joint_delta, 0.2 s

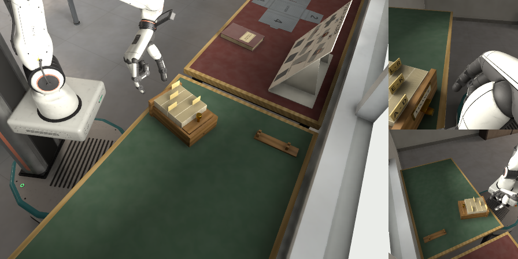R joints -37 3 118 -70 113 147, 438 66 831, 40 -31 -87, -61 -79 0, 55, tips 21 14 177, 21 119 178, 9 62 102, -14 58 91, -31 57 82. Torso joints 289. Base. Camera 635 -710 1567, -2 62 -79, 99 11 7

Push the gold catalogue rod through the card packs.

R477469477464588441503t500498500i500502500m500500502r500499502l500500501 B500500500
